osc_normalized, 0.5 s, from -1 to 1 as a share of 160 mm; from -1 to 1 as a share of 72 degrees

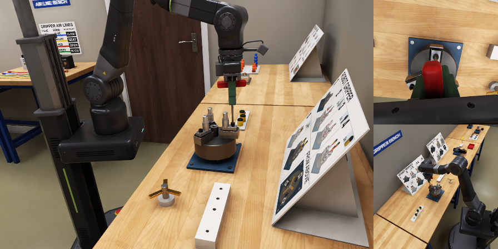R 539 -253 205, 0 0 -100, -7 -100 0, 17. Base. Camera 459 -1055 495, -7 91 -41, 100 4 -8

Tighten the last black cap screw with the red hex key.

[0.000, -0.002, 0.005, 0.001, 0.003, 0.779, 1.00, 0.000, 0.000, 0.000]
